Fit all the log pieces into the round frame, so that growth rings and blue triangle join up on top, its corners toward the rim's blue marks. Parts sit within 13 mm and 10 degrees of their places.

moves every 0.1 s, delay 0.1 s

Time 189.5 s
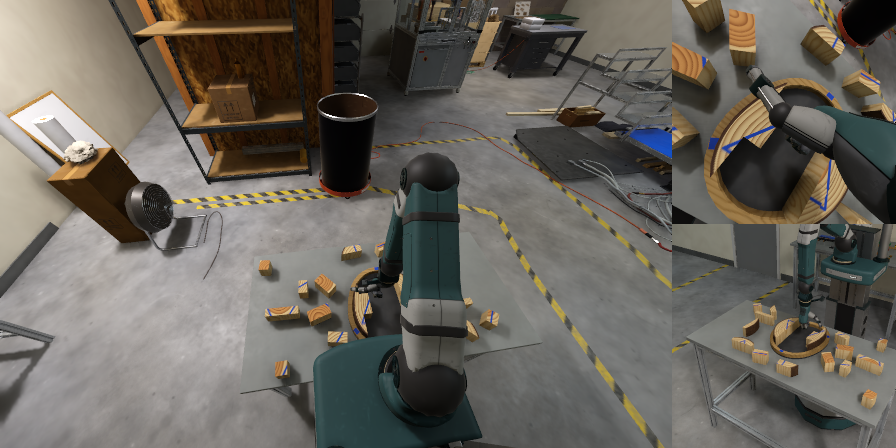C549 R539715336505580440493560580000t610556554i522552576m505552580e542567337

R502500499500502500500
R513500499500513500500
R525501499500526500500t500500499
R538502498500537500500
R545502495500544500500
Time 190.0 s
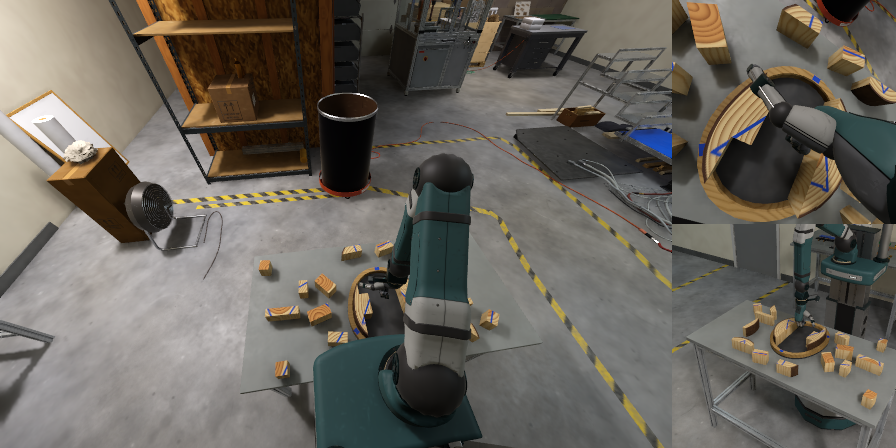C549 R546715336489580441515560578000t610557552i522552576m505552580e548568337

R548502492500545500500t500501499
R548503490500545500500
R548503487500544500500t500502500
R547502484500543500500t500501500
R546502481500543500500t500500499
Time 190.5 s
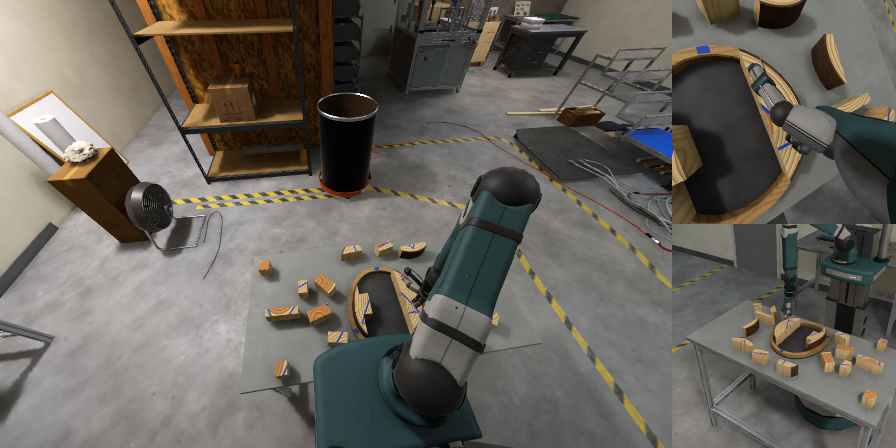C549 R570716332448580469568561541000t610558552i522552576m505552580e573569329

R544502478500543500500t501499499
R541502473500543499500
R538503470501544499500t500500499
R538503469500546499500t500500499
R538503470500546500500
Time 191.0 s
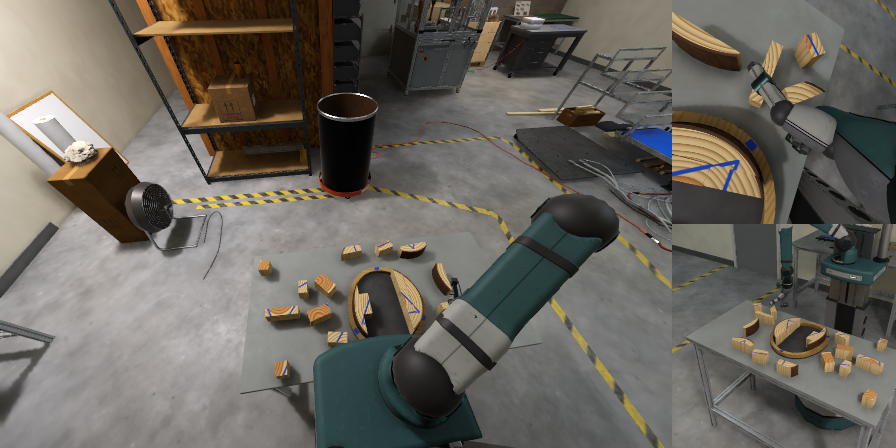C549 R593717321442580517576560477000t610558550i522552576m505552580e594570313

R537502478500538500500t500501499
R533502488500527500500
R520501496500515500500
R508501499500506500500
R502500500
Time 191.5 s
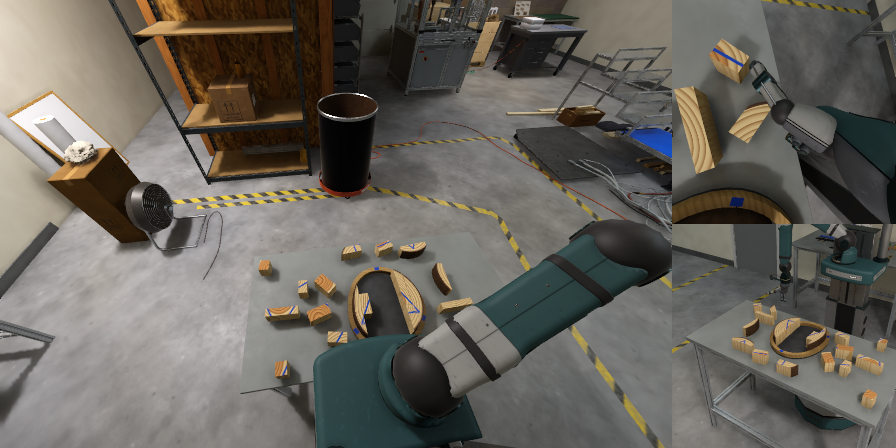C549 R609718314459580544554560441000t610559549i522552576m505552580e603571300

Rt500499500
hold
hold
R500502505500499500500t500500499
R499504511500497500500t500501500
R498509515500496500500t500501500
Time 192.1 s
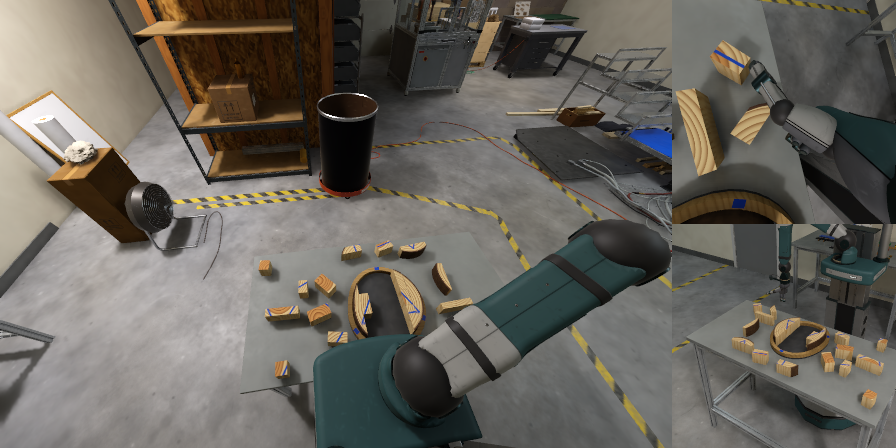C549 R610719315458580544555560442000t610558549i522552576m505552580e603572301

R497515516500495500500t500501499
R497521516500495500500t501500499
R498525514500496500500
R499525508t501499500
R500521503t501498499
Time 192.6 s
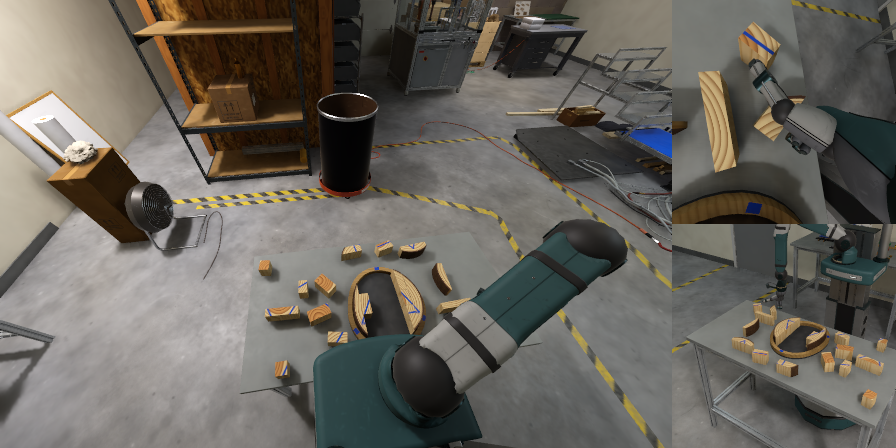C549 R608729323455580540559560446000t611559548i522552576m505552580e604581309

R500514500t501498499
R500508500t501498498
Rt501499499
R499501500t500499500
Rt500500501
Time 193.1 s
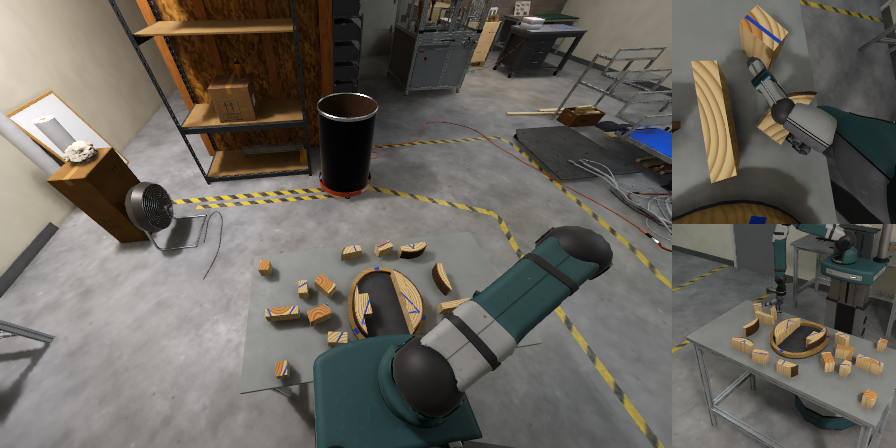C549 R608735323455580540559560446000t613556546i522552576m505552580e606588311

hold
Rt501487512
Rt499487516
Rt495497519
Rt485515518
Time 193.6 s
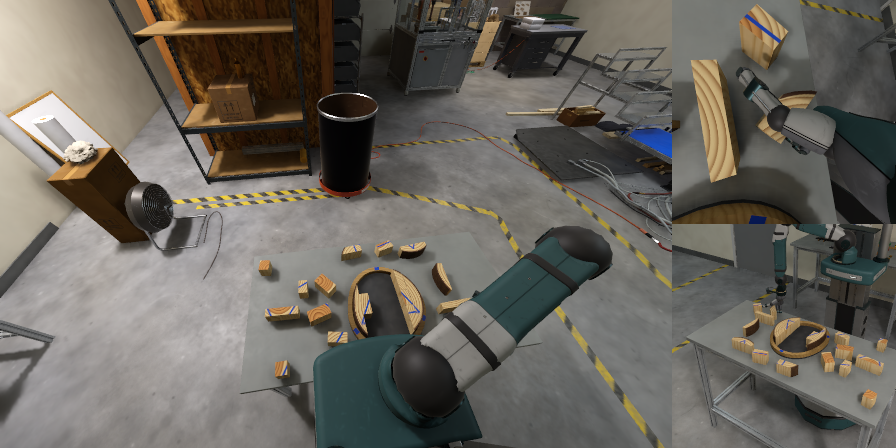C549 R608735323455580540559560446000t613546560i522552576m505552580e606588311

Rt482518515
Rt480517513
Rt478515510
Rt478515504
Rt478515500
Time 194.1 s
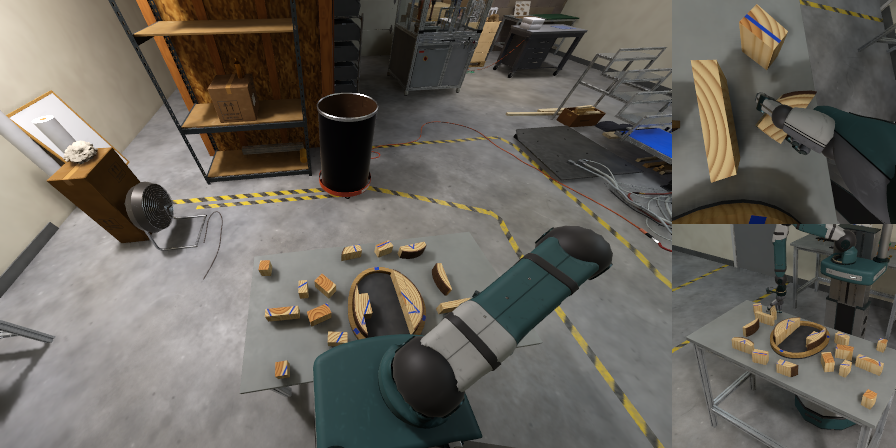C549 R608735323455580540559560446000t585570582i522552576m505552580e606588311

Rt478514496
Rt478512494
Rt479512492
Rt479511492
Rt486507498
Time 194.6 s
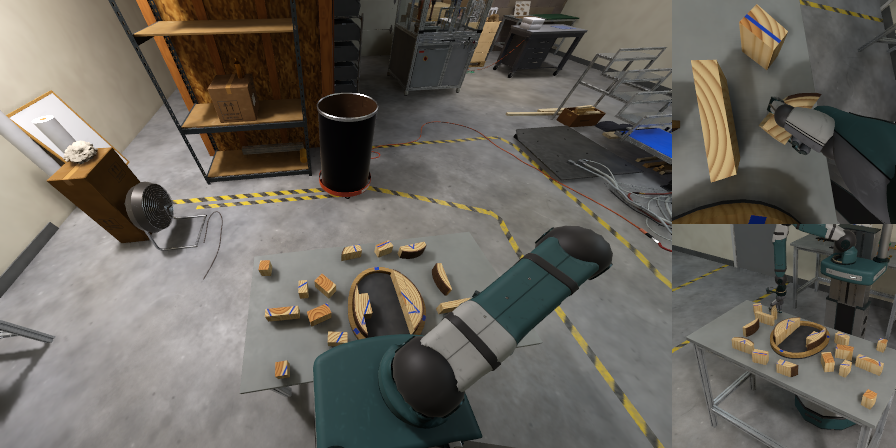C549 R608735323455580540559560446000t572581578i523552577m505552580e606588311

Rt491503501
hold
R500497500
R500493500t490505499
R500485499
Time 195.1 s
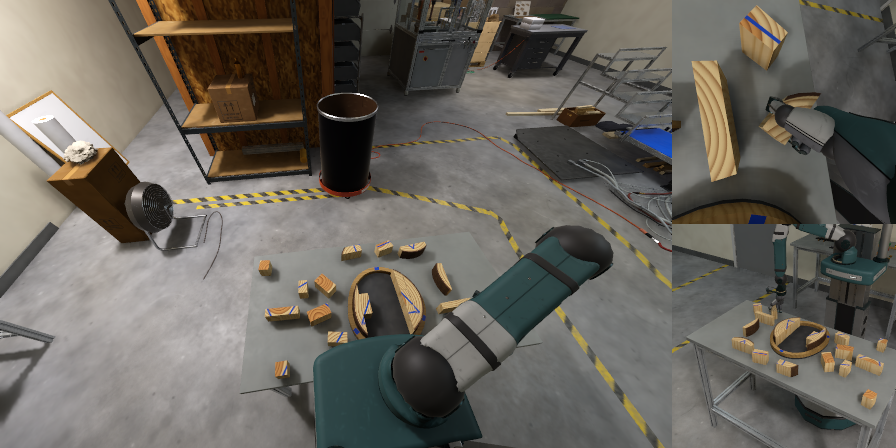C549 R608734323455580540559560446000t572580579i523552577m505552580e606587311

R499477500500499499500
R495470501500496500500
R488468502500491500500
R477471505500483500500
R467477507500474500500
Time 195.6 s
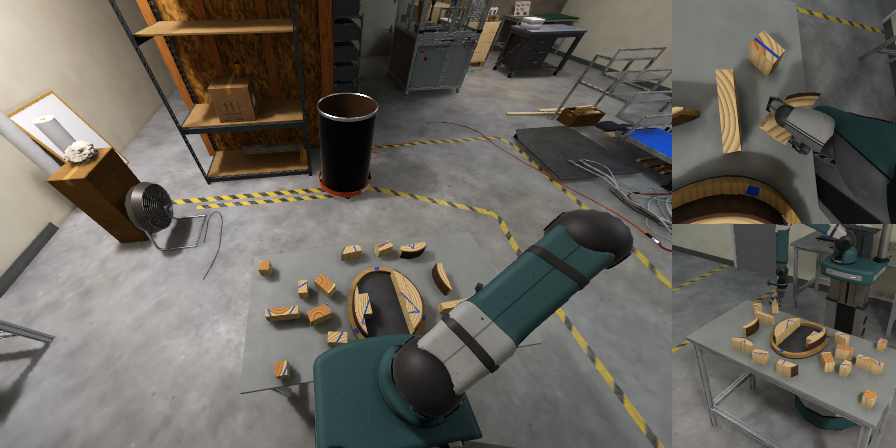C549 R604720324452580536564560453000t572580579i523552577m505552580e600575309

R459486511500464500500
R454494515500457500500
R454497519499453500500
R456498522499451500500
R458499523500450500500
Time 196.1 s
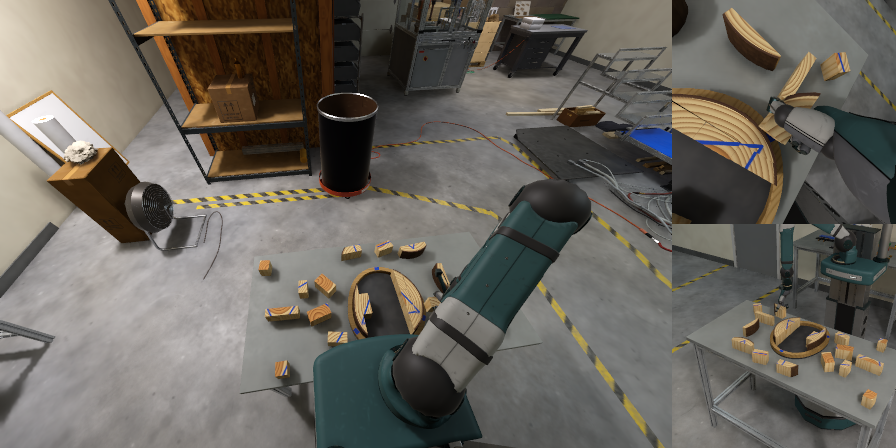C549 R581715330440580493579560510000t573580579i523552577m505552580e586568319

R459499523500451500500
R459499524500451500500
R459499525500451500500
R459499527500451500500
R462499528500454500500
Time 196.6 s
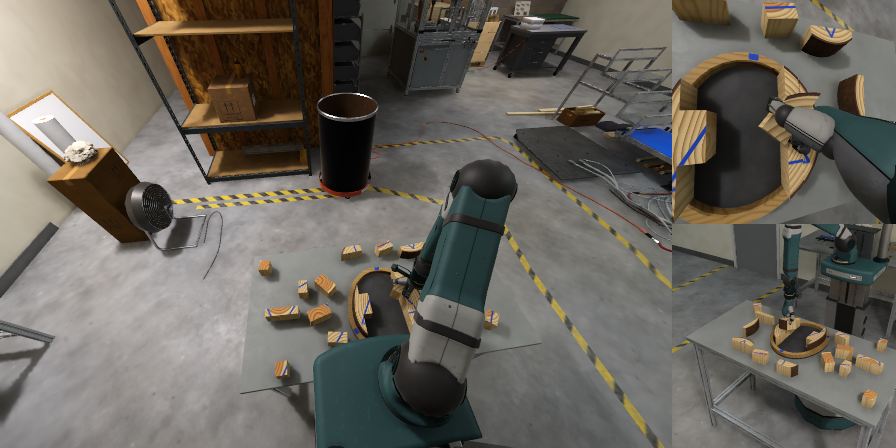C549 R559714340470580447539561569000t572580579i523552577m505552580e564568332

R467500526500461500500
R474501523501470500500
R484502517501481500500
R492502510500490500500
R496501505500495500500
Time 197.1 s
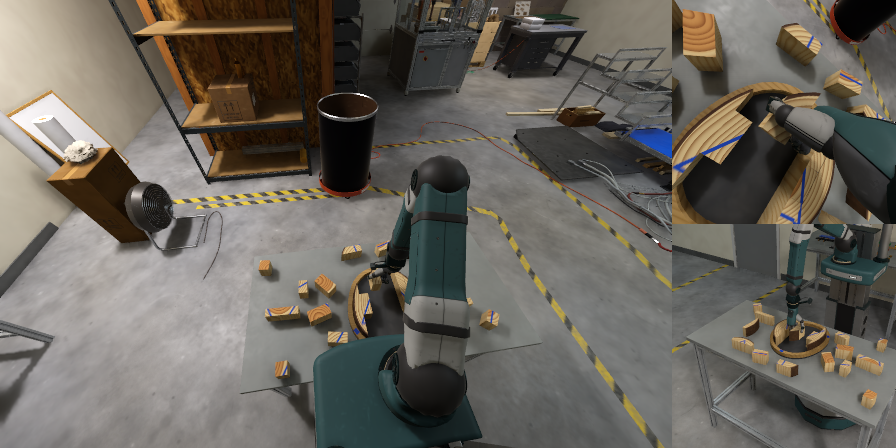C549 R547714351504580440495560580000t572580579i523552577m505552580e548569338

R498500502
R499500501501499500500
hold
hold
R500503500
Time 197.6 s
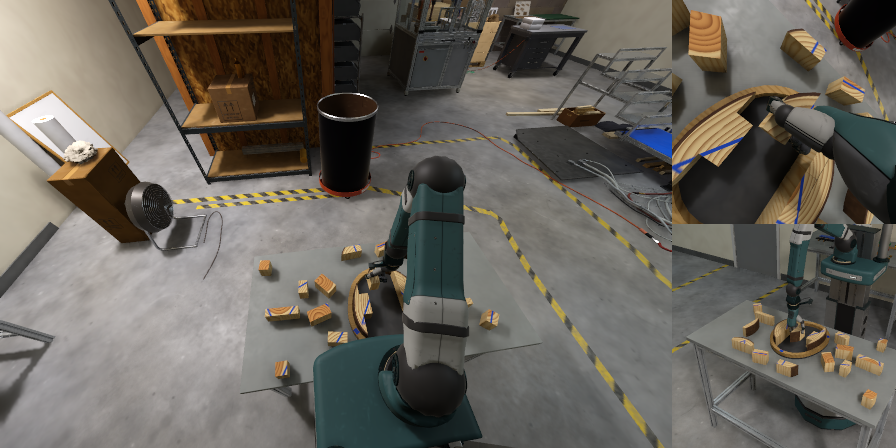C549 R546715352506580440492560580000t572580579i523552577m505552580e546570339

R500507500
R500514500
R500521501
R500525501
R500526500
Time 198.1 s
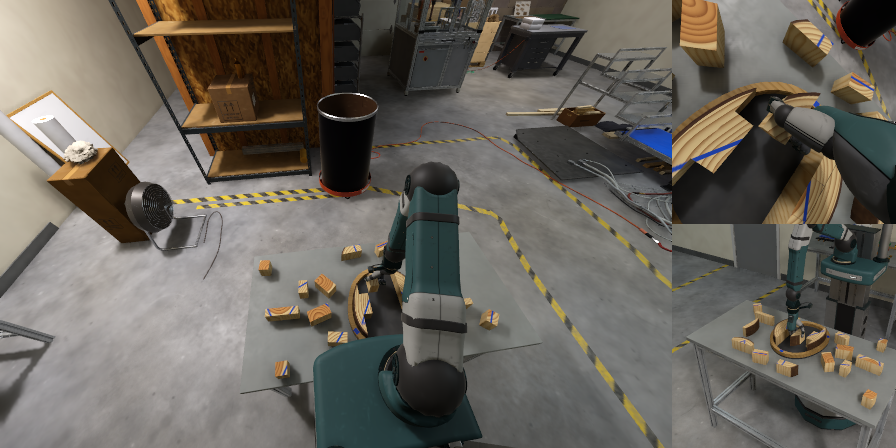C549 R545722352506580440492560579000t573579579i523552577m505552580e546575342

R500523500
R500519500
R500513499
R500507500
hold
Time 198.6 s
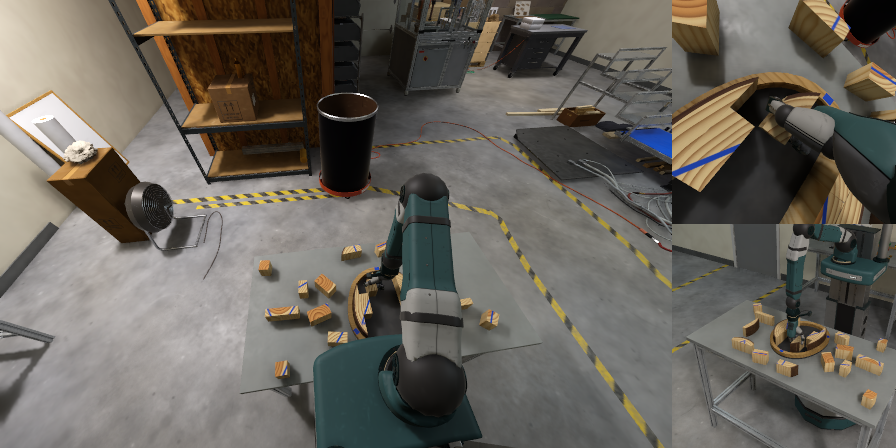C549 R545732352506580440492560579000t572580579i523552577m505552580e547586346

R500500500500499500500
hold
hold
Rt511495498
Rt515492497
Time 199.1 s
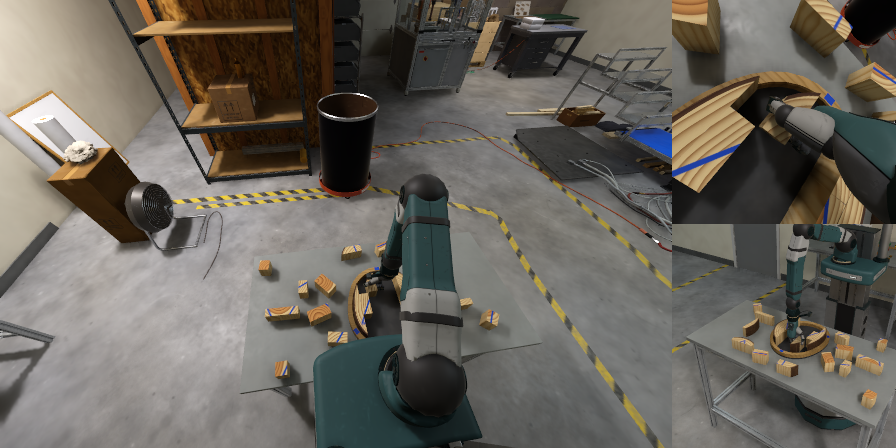C549 R545733352507580440491560579000t573580579i523552577m505552580e547586347

Rt515492497
Rt514490496
Rt513490496
Rt513489495
Rt511489495
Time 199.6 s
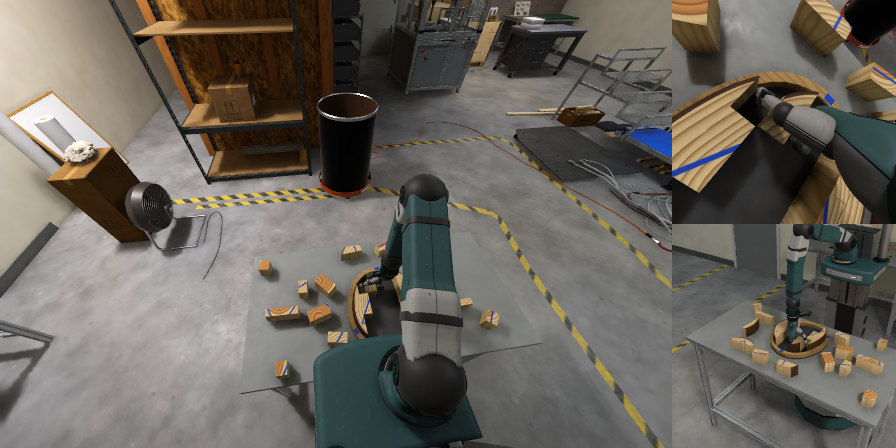C549 R545733352507580440491560579000t595566574i522552576m505552580e547586347

Rt509490495
Rt507492495
Rt505492496
Rt504493496
Rt503495497
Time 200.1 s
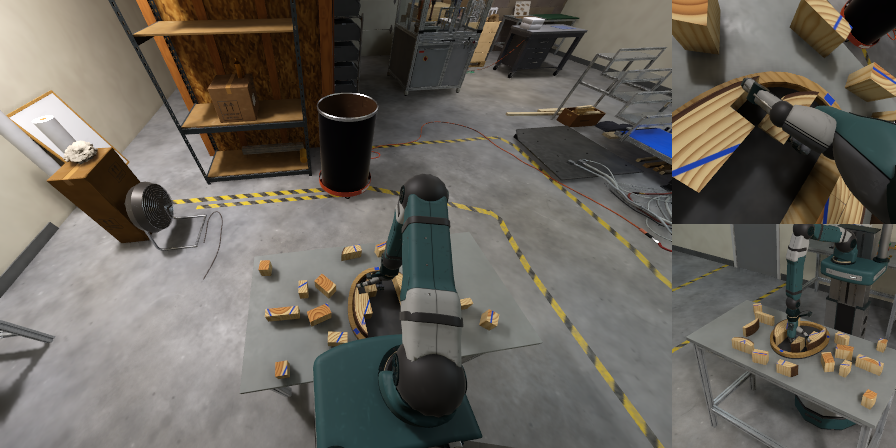C549 R545733352507580440491560579000t607552567i522552576m505552580e547586347

Rt503500494
R501501500500501500500
R502502501t501502495
R503503501500502500500t500503497
R502503501t499504498
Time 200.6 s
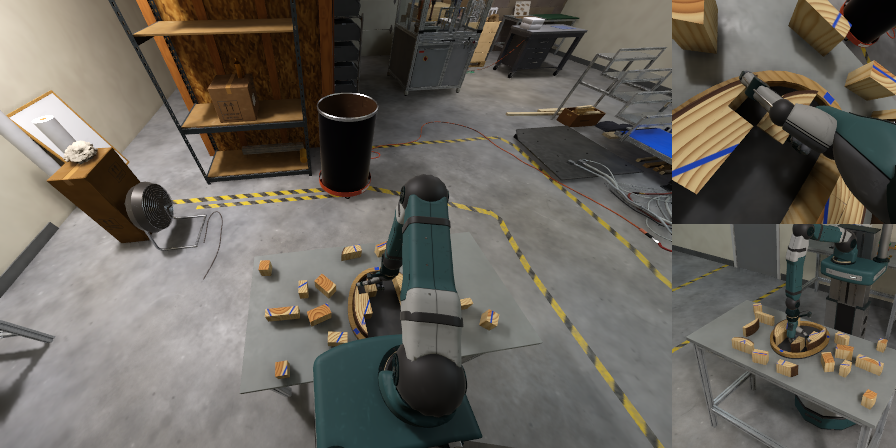C549 R546733353506580440492560579000t611551560i522552576m505552580e547587347

R497501500500501500500
R492500498t499503499
R488500496
R485500495
R484500495t499501500
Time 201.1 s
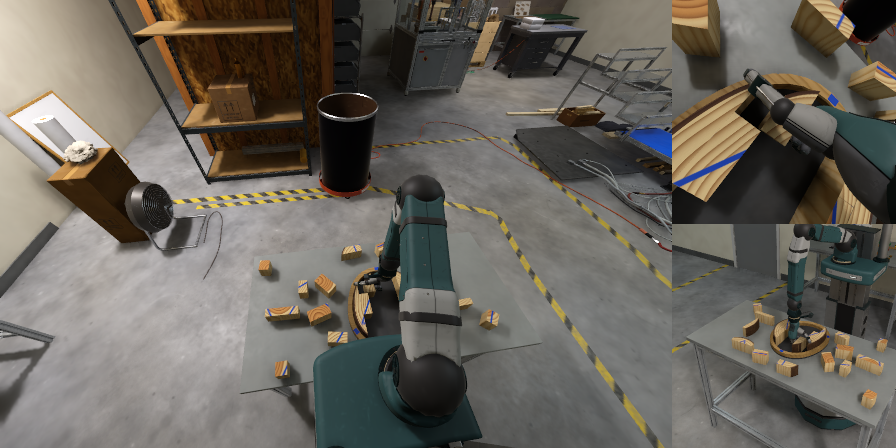C549 R542734352505580440493560580000t610555558i522552576m505552580e545587347

R485500496
R488500497
R491500498t500501499
R493500498
R495500499
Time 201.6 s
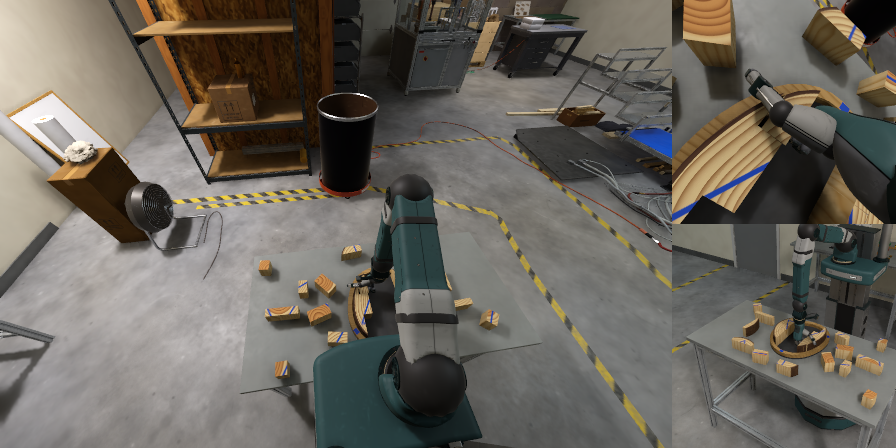C549 R536734350505580440493560580000t609556557i522552576m505552580e539587348

R500498500t500500499
R504496501
R505490500t501499499
R503482501t501499499
R501470504
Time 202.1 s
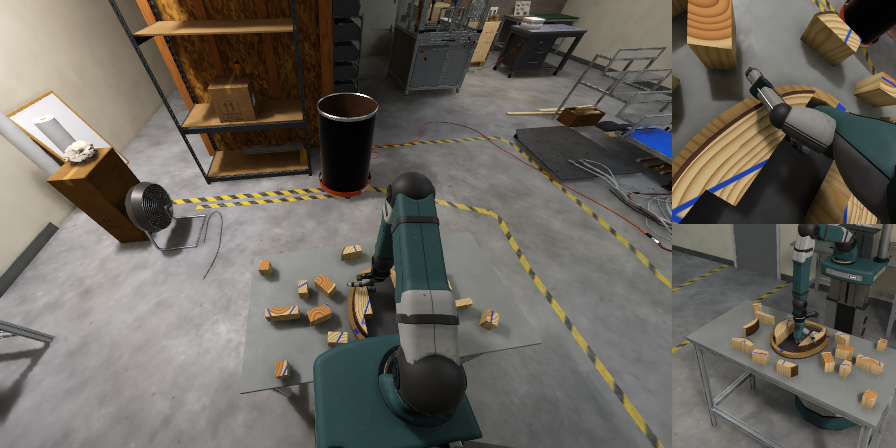C549 R536731350505580440493560580000t610556556i522551576m505552580e539585347

R500462508t501499499
R500467512
R499478513t501499499
R499488511t501499499
R500495506
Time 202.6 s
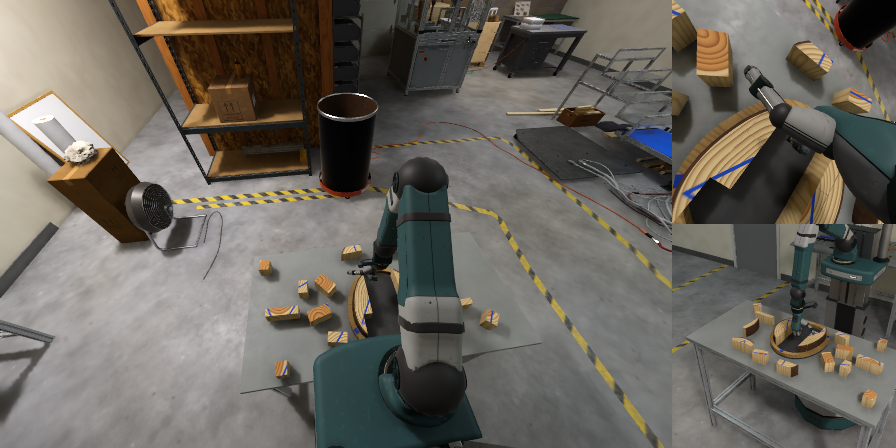C549 R536715355505580440493560580000t611555554i522551576m505552580e539571340

Rt501499499
Rt501499499
hold
Rt501499499
R499500501500502500500t501499499
R496501506500512500500t501499499
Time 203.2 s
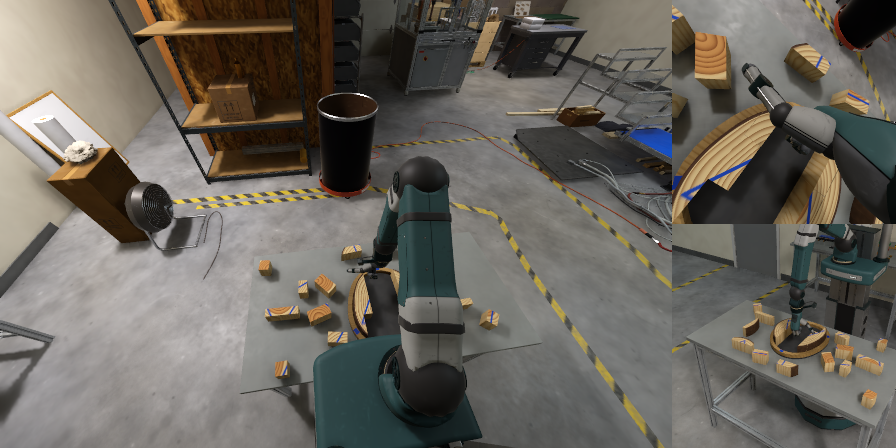C549 R536715356505580440494560580000t613553553i522551576m505552580e539571339

R491502513500525500500t501499499
R486503521500536500500t501499499
R483504528500543500500
R481504533500547500500t501500499
R480504538500548500500
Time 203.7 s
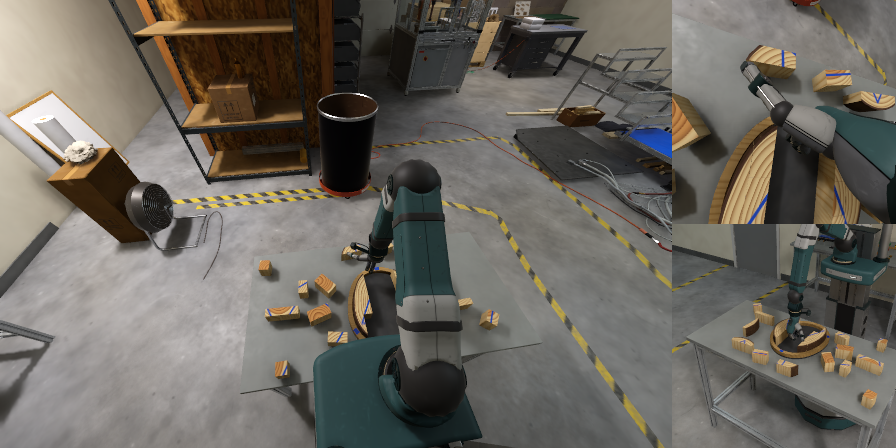C549 R528716367470580447540561569000t614552552i522551576m505552580e537574341

R480504542501547500500t500500499
R481504543501546500500t500500499
R485503539501539500500
R489502532501530500500t500501499
R494501518500518500500
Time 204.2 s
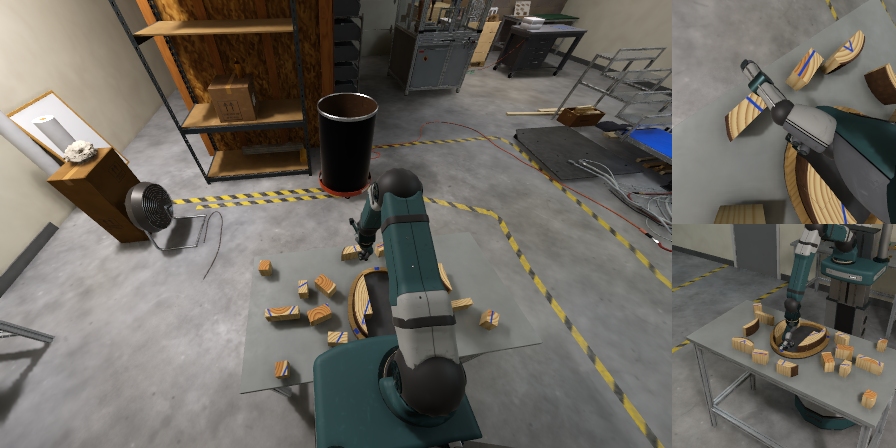C549 R517718390442580485577560519000t615552550i522551576m505552580e531581345

R498501507500507500500
R500500502501502500500
hold
Rt500499500
hold
R499501501500499500500t501499498
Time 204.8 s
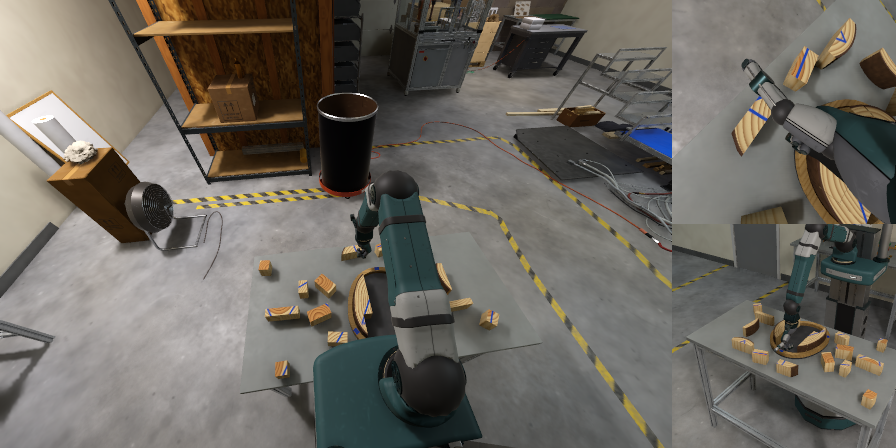C549 R516718393440580492579560510000t614553550i522551576m505552580e530583346

R490503504500498500500t501500499
R480507507500496500500
R477515508500495500500t500499499
R481522508500496500500t500498500
R490527505t500499501
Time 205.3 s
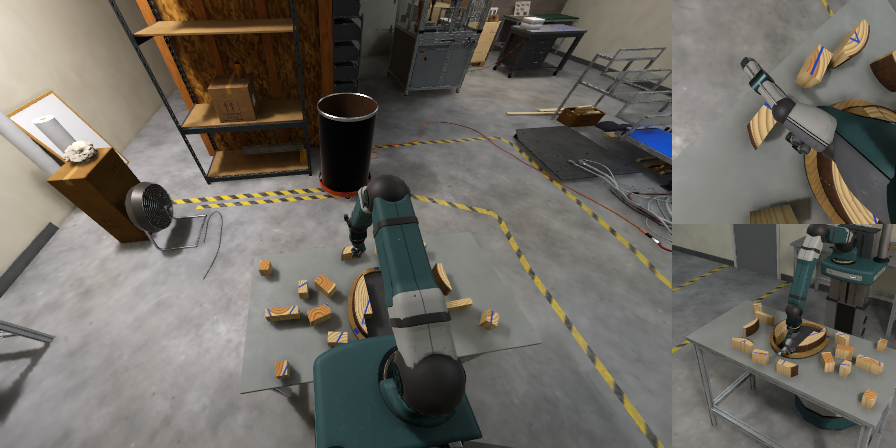C549 R509722396441580489579560514000t615552548i522551576m505552580e526588347

R497529501t500501500
R500523500
R500514500t500501499
R500507499
Rt500499500
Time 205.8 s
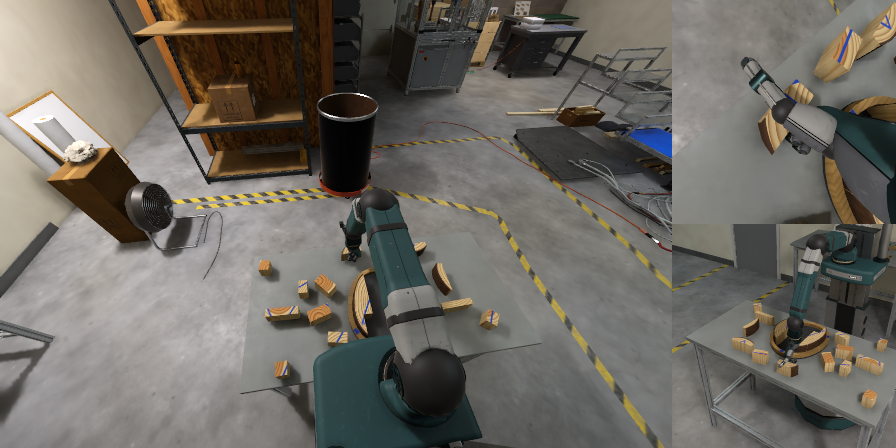C549 R507734397441580488578560516000t615552548i522551576m505552580e524600350

hold
hold
Rt499489512
Rt497488516
Rt495494518
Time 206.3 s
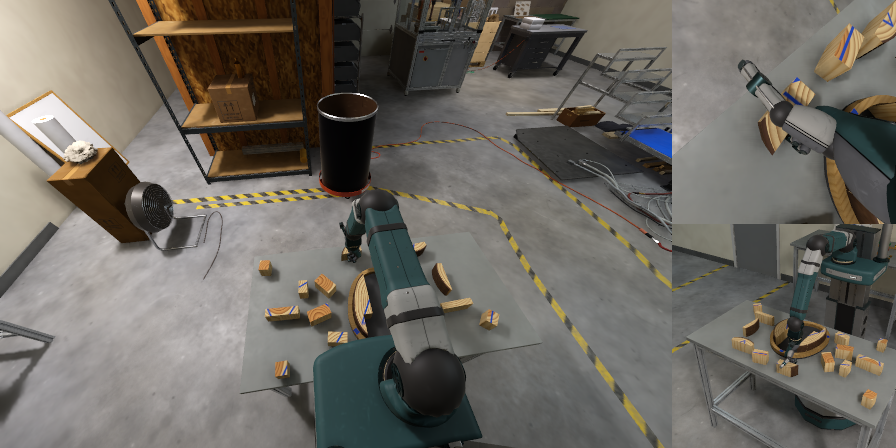C549 R507735397441580488578560516000t615546554i522551576m505552580e524600350

Rt486514518
Rt484518514
Rt481518513
Rt479517509
Rt479516505
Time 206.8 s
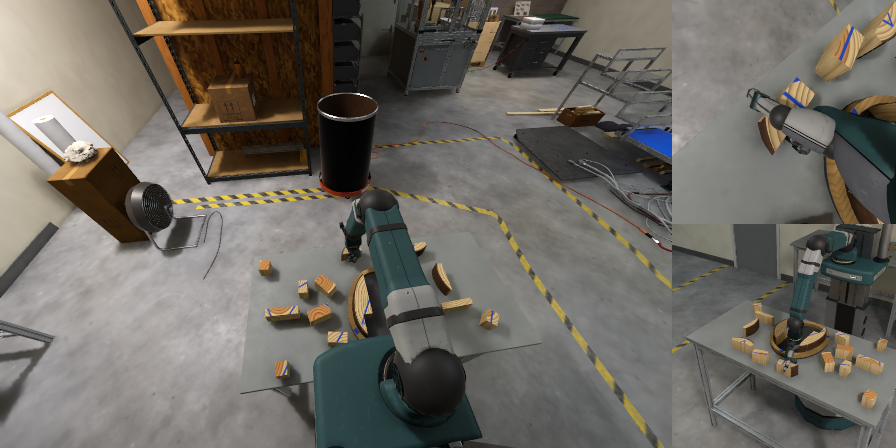C549 R507735397441580488578560516000t595560579i522551576m505552580e524600350

Rt479516500
Rt479515497
Rt479513495
Rt479512493
Rt487508496
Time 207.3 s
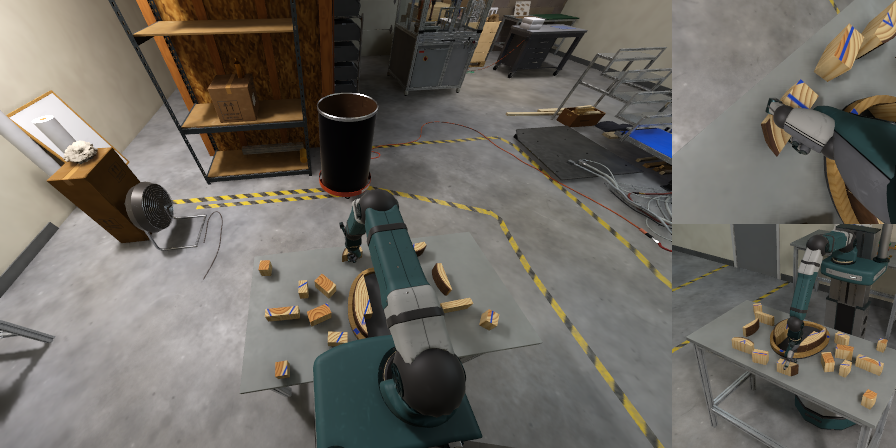C549 R507735397441580488578560516000t572578580i523552577m505552580e524600350

hold
R500499500t491504499
R500494500
R500486500
R500473500t491505499
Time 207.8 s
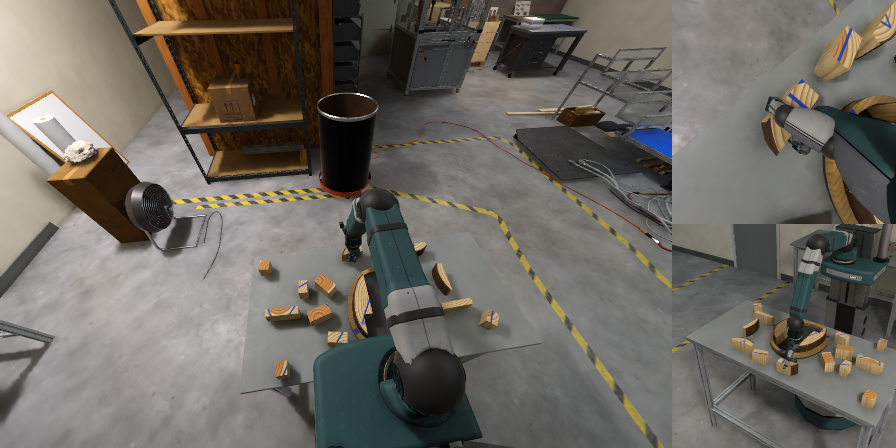C549 R507733397441580488578560516000t572579579i523552577m505552580e524599350

R501461501
R501462500
R500470500
R500483500
R500492501
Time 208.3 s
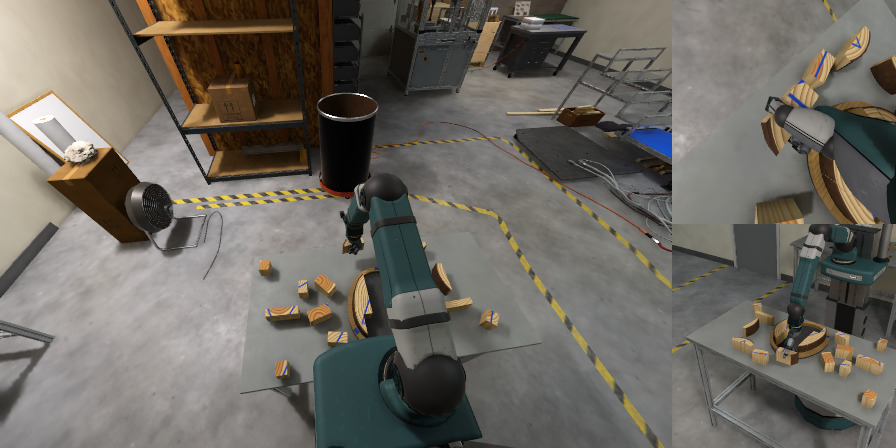C549 R507716397441580489578560516000t573579579i523552577m505552580e524585346

R500498500
hold
hold
B496500500
B485500500
B475500501
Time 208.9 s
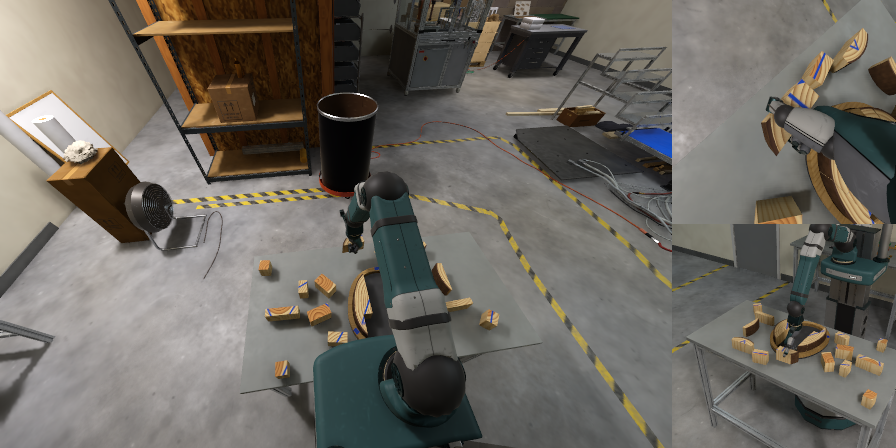C549 R507716397441580488578560515000t573579579i523552577m505552580e525584344

B473500502
B483500502
hold
hold
hold
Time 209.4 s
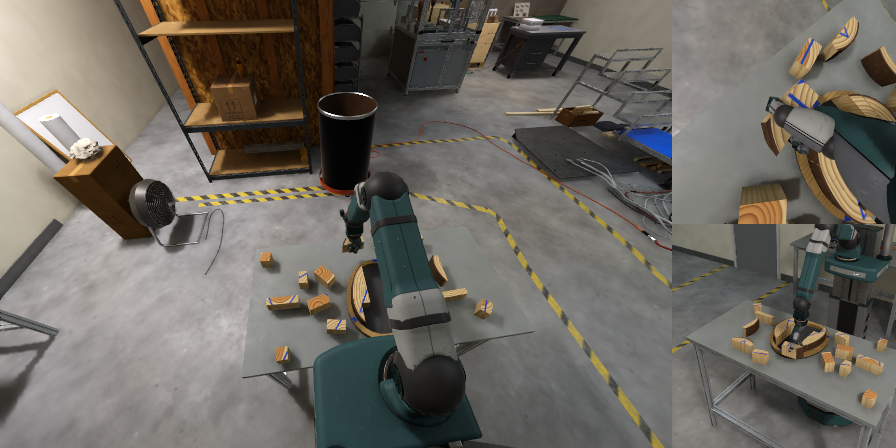C549 R507715397441580489578560516000t573579579i523552577m505552580e524584346

hold
hold
hold
R510500480500489500500
R521499455500476500500
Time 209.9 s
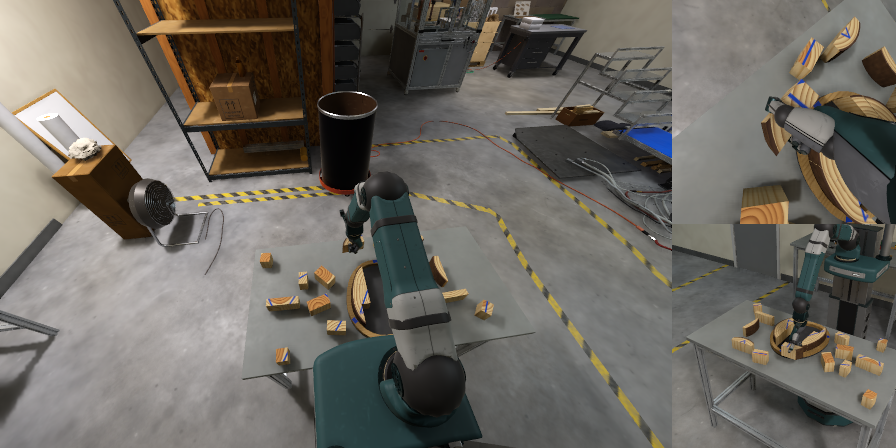C549 R507716397441580488578560516000t573579579i523552577m505552580e525584345

R531497437500467500500
R537498428500461500500
R539499428500459500500
R539499429499460500500
R539498432499460500500
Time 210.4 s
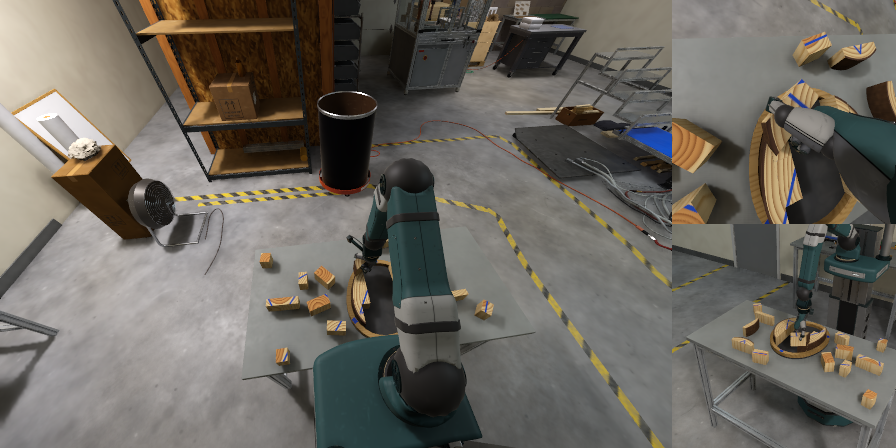C549 R524715363459580457555560558000t573579579i523552577m505552580e534571340

R539498434500461500500
R538498436500462500500
R534499440499465500500
R525501455499474500500
R516502470499483500500
